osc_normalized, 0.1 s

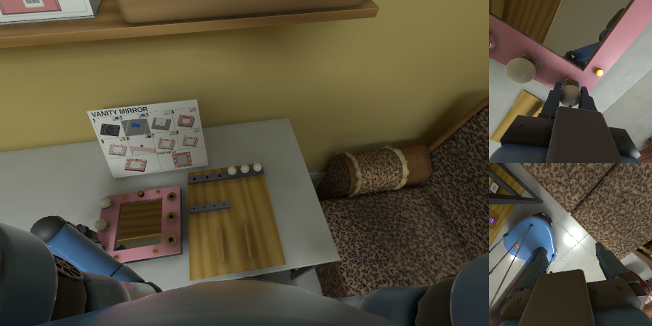R 32 -511 117, 0 0 -100, -40 -92 0, 94. L 247 519 73, 0 0 -100, -84 -54 0, 36. Base. Camera 100 3 884, 54 3 -84, 5 -100 0

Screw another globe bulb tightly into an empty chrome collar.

[0.000, 0.000, 0.000, 0.000, 0.000, 0.000, -1.00, 0.000, -0.001, 0.000, 0.012, -0.003, -0.315, 0.35, 0.000, 0.000, 0.000]
